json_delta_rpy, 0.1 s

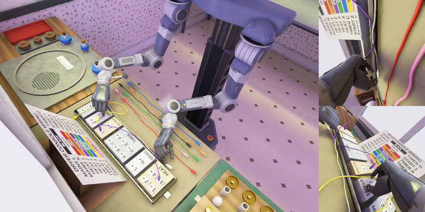R 600 -168 68, 29 22 -93, 67 65 36, 10, tips 15 30 124, 15 65 125, 7 43 74, -10 40 66, -21 39 59. L 527 215 32, 17 80 -57, -98 19 -3, 11, tips 15 -29 125, 15 -65 126, 7 -44 75, -10 -40 66, -21 -39 59. Base. Camera 883 437 920, -47 -41 -78, -71 70 7

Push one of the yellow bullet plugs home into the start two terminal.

{"right": {"position": {"x": -0.1, "y": -0.1, "z": 1.2}, "grip": 0.11}}
